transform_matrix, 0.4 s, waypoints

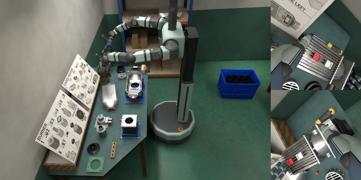R 670 -162 1022, 11 96 -24, 36 -26 -89, 25, tips 47 87 63, 22 121 81, 4 129 86, -15 122 81. L 671 -27 1013, 9 -97 -24, -40 -26 88, 25, tips 47 -87 63, 22 -121 81, 3 -128 86, -15 -122 82. Base. Camera 228 1483 2060, 8 -73 -68, -100 -4 -7
right matrix: 0.925 0.364 0.107 0.670 -0.008 -0.264 0.965 -0.162 0.379 -0.893 -0.241 1.022; gripper: 0.025; thumb: 0.047 0.087 0.063; index: 0.022 0.121 0.081; middle: 0.004 0.129 0.086; ring: -0.015 0.122 0.081
left matrix: 0.911 -0.402 0.090 0.671 -0.018 -0.256 -0.967 -0.027 0.412 0.879 -0.240 1.013; gripper: 0.025; thumb: 0.047 -0.087 0.063; index: 0.022 -0.121 0.081; middle: 0.003 -0.128 0.086; ring: -0.015 -0.122 0.082
base: 0.000 0.000 0.000

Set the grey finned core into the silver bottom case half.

right matrix: 0.924 0.366 0.109 0.669 -0.009 -0.264 0.964 -0.153 0.381 -0.893 -0.241 1.005; thumb: 0.047 0.087 0.062; index: 0.022 0.121 0.080; ring: -0.014 0.121 0.082
left matrix: 0.910 -0.404 0.091 0.670 -0.017 -0.257 -0.966 -0.035 0.413 0.878 -0.240 0.998; thumb: 0.047 -0.088 0.063; index: 0.022 -0.122 0.080; ring: -0.015 -0.121 0.082
